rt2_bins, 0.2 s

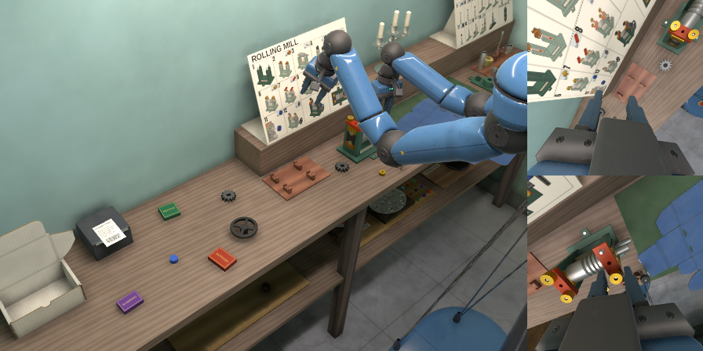R 639 -116 154, 0 0 -100, -28 -96 0, 32. L 696 177 317, 39 -2 -92, -88 -30 -36, 44. Base. Camera -271 1177 1224, 57 -48 -67, -64 -77 1

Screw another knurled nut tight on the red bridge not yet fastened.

0 128 128 128 128 128 210 169 128 128 128 128 128 128 136 128 128 128
